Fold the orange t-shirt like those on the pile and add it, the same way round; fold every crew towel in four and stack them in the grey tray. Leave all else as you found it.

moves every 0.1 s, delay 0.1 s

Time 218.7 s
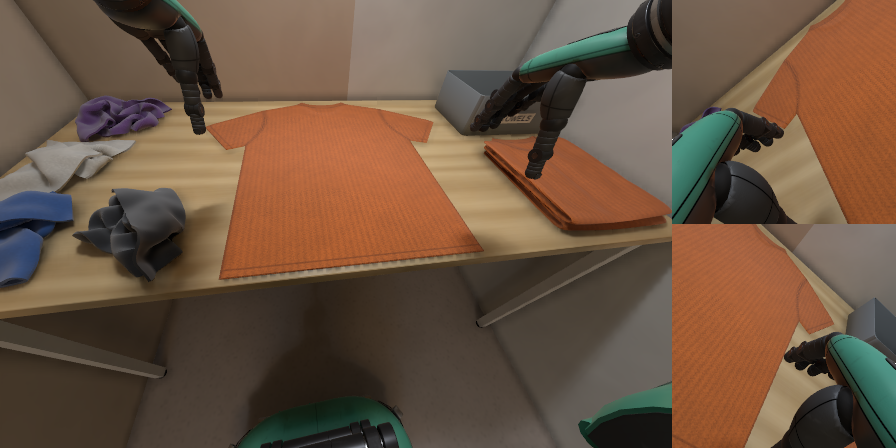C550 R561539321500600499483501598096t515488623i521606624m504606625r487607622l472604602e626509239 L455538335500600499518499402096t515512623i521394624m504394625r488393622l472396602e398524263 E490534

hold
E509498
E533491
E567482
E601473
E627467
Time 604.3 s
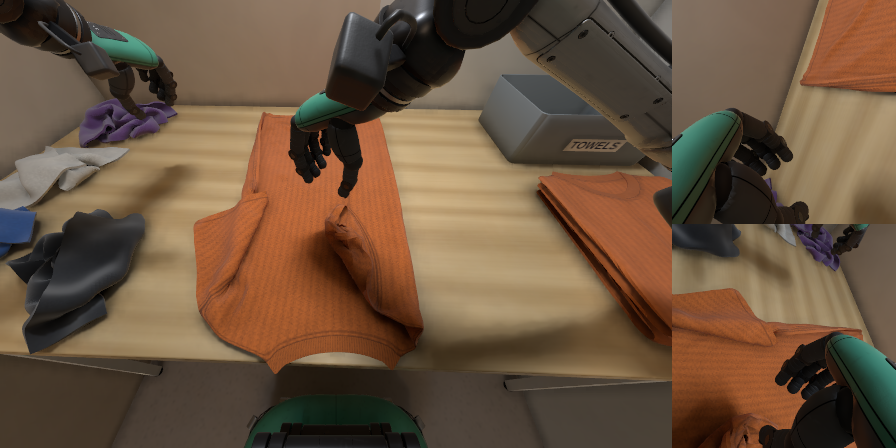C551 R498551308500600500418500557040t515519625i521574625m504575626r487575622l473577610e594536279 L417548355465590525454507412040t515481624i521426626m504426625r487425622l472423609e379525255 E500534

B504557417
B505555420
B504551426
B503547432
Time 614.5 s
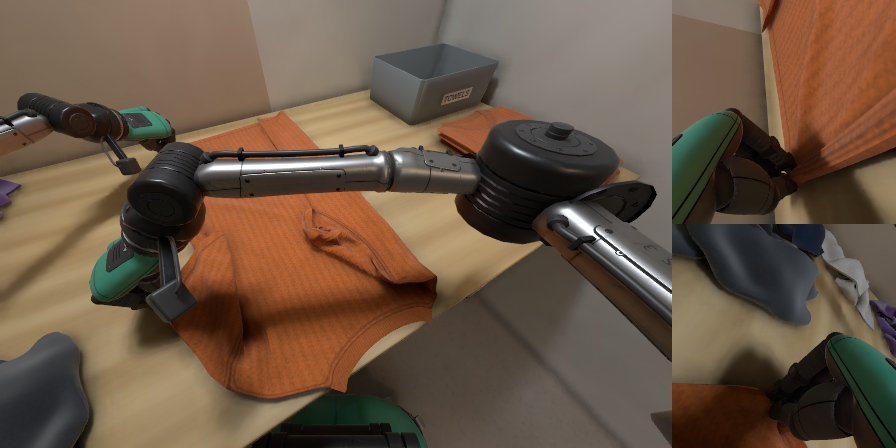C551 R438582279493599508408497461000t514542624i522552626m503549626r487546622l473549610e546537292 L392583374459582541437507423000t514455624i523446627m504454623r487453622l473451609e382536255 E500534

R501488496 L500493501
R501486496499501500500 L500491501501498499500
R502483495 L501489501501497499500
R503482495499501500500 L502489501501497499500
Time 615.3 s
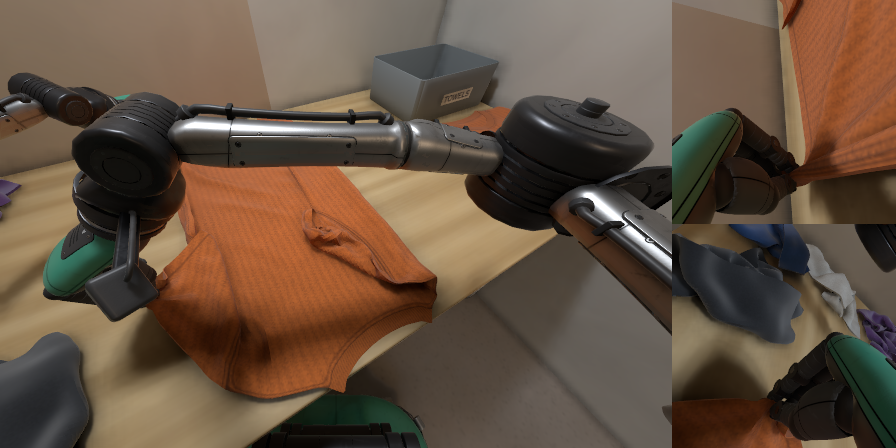C551 R440570275493600505407495463000t514542624i522552626m503549626r487546622l473549610e548532293 L393576375457581539443509419000t514455623i523446627m504454623r487453622l473451609e382534255 E500534

R511479495498501501500 L509490505500496500500
R512480496498502501500 L509491506501496500500
R513482498498502501500 L509493506501496500500
R514484500497501501500 L510494505501497499500
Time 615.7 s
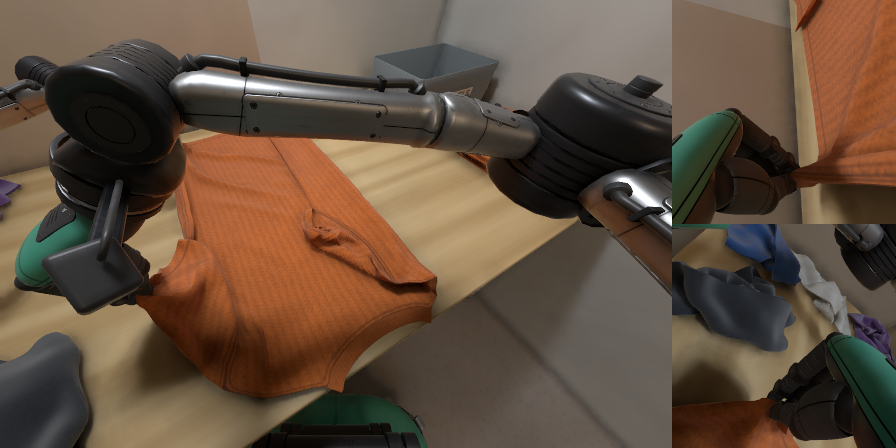C552 R445561274492600504406493465000t514542624i522552626m503549626r487546622l473549610e552528293 L396572377455581537447510415000t514455623i523446627m504454623r487453622l473451609e384533258 E500534

R515487503497501501500 L510494505501497500500
R518488506497502502500 L510495505500497500500
R521489507497502502500 L511495506500498500500
R522490508497502502500 L510496506501498500500
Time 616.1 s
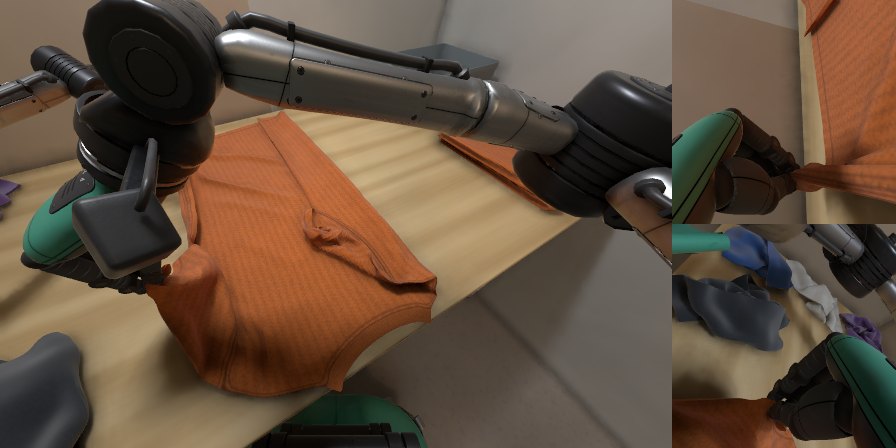C551 R452556275489599500406490468000t514542624i522552626m503549626r487546622l473549610e559528293 L401571380454581536451510413000t514455623i523446627m504454623r487453622l473451609e386533261 E500534

R520492509498502501500e522501498 L509497505501498500500
R517494508498501501500e519500497 L507498504
R514496507498501501500 L506498503500499499500
R510497504 L504499502
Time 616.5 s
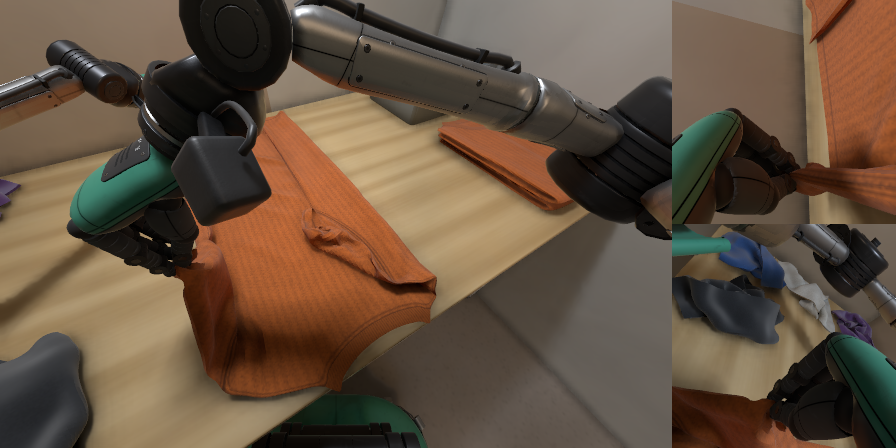C552 R459553278487599497405487470000t514542624i522552626m503549626r487546622l473549610e568529292 L403570382453581535453511413000t514455623i523446627m504454623r487453622l473451609e388532264 E500534

R506499503 L503501501500499500500
L501500501
hold
hold
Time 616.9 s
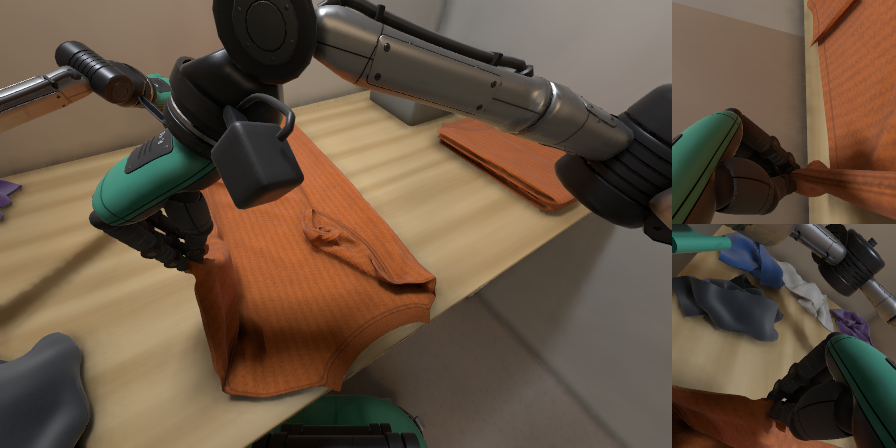C551 R461553280487599496405486471000t514542624i522552626m503549626r487546622l473549610e571530292 L405570382453581535454511412000t514455623i523446627m504454623r487453622l473451609e389533265 E500534

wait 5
R502500500
R504500501500501501500 L502500501
R508500503 L504500502
R511500505499501502500 L506500503500499500500
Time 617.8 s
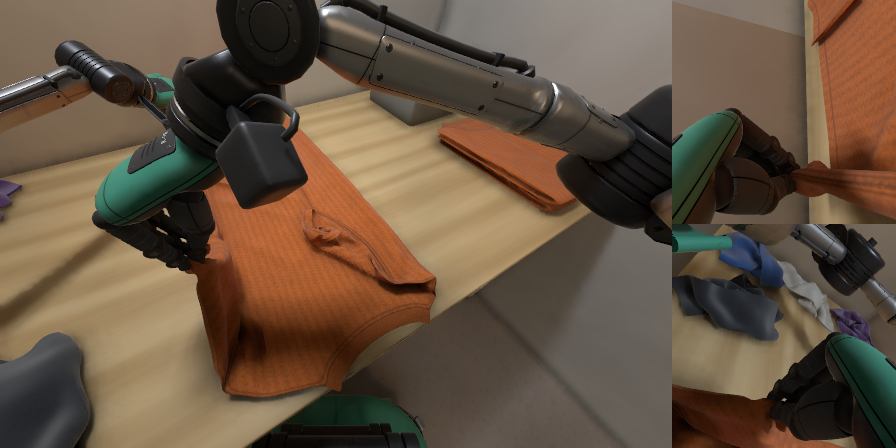C551 R462553280487599496405486471000t514542624i522552626m503549626r487546622l473549610e572530292 L405570383453581535454511412000t514455623i523446627m504454623r487453622l473451609e389533265 E500534

R514501507499501502500 L507501505500498500500
R517501508499502503500 L509502506500498500500
R519502510499502503500 L510502506500498500500
R521503510499502504500 L511502506501498500500
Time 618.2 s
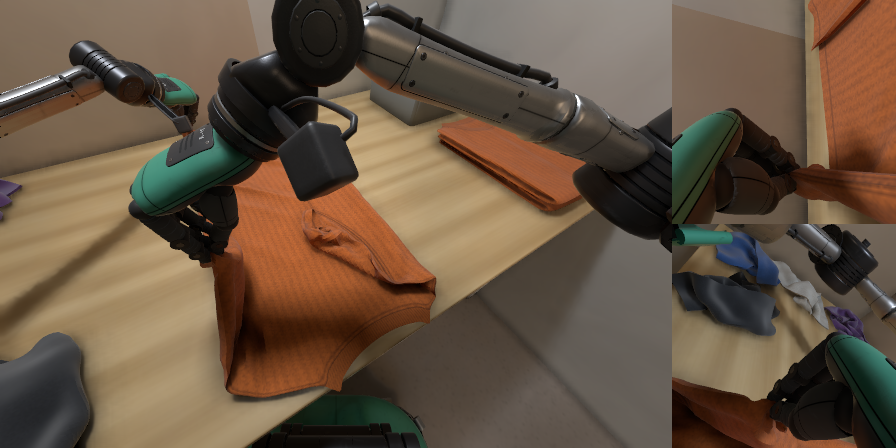C551 R466553282484599496405483473000t514542624i522552626m503549626r487546622l473549610e578533290 L407570384453581534455511411000t514454623i523446627m504454623r487453622l473451609e391533268 E500534

R521504510499502504500 L511503506501498500500
R520505509499502503500 L511504506500498500500
R519506510499502503500 L510504506500497500500e509498510
R519508510499503503500e522508488 L509505506500497500500
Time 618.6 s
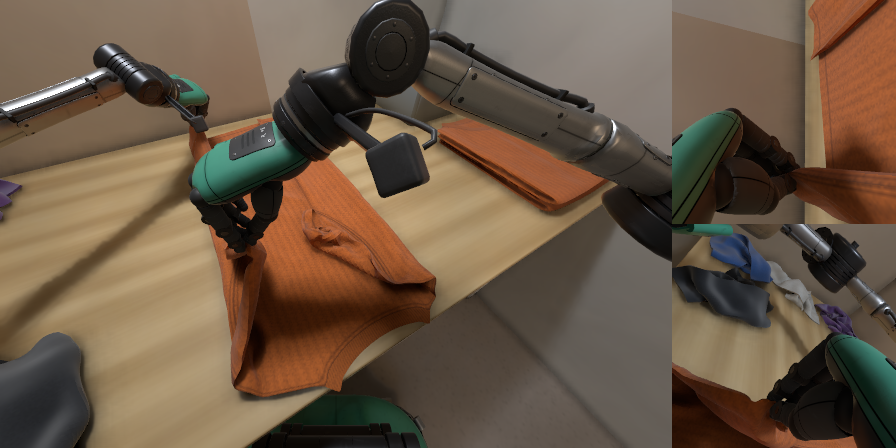C551 R474554286478597495406478476000t514542624i522552626m503549626r487546622l473549610e587538286 L412572387452581533458512410000t514454623i523446627m504454623r487453622l473451609e394534271 E500534

R519510510499503504500e522508487 L509505506500498500500
R519510509499502504500 L510505505500498500500
R518512509499502504500 L508506505500498500500
R517512509499502503500 L508505505500498500500
